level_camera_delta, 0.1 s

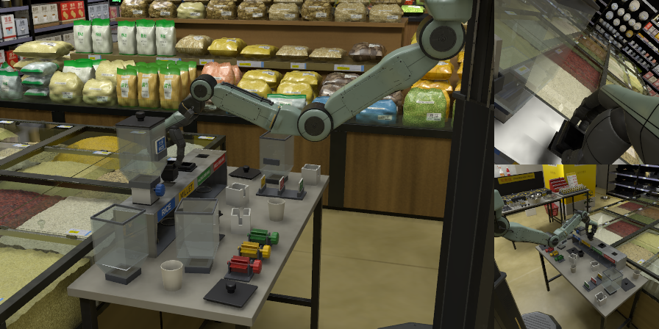R -249 581 1775, 2 100 0, -96 2 29, 43, tips 19 24 149, 30 86 150, 8 87 150, -14 51 68. Base. Camera 1512, 0 32 95, 100 1 0

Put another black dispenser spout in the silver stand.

R494504501500500501485t503532492i498484497m500483495r500500500 B500500500
